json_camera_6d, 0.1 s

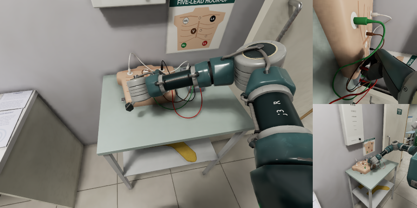R 41 -76 668, 73 19 66, -36 -72 60, 0, tips 13 37 124, 17 59 126, 6 44 66, -10 43 59, -22 41 52. Base. Head -10 50. Camera 535, 0 -64 -77
{"arm": {"position": [0.041, -0.076, 0.668], "rotation": [-0.586, 0.673, 0.452, -0.361, -0.716, 0.597], "gripper": 0.000, "thumb": [0.013, 0.037, 0.124], "index": [0.017, 0.059, 0.126], "middle": [0.006, 0.044, 0.066], "ring": [-0.010, 0.043, 0.059], "little": [-0.022, 0.041, 0.052]}, "base": [0.000, 0.000, 0.000], "head": [-0.173, 0.872]}

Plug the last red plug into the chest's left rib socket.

{"arm": {"position": [0.040, -0.074, 0.668], "rotation": [-0.584, 0.675, 0.450, -0.362, -0.713, 0.600], "gripper": 0.009, "thumb": [0.016, 0.029, 0.124], "index": [0.014, 0.064, 0.125], "middle": [0.006, 0.044, 0.074], "ring": [-0.010, 0.040, 0.064], "little": [-0.021, 0.040, 0.058]}, "base": [0.000, 0.000, 0.000], "head": [-0.173, 0.872]}
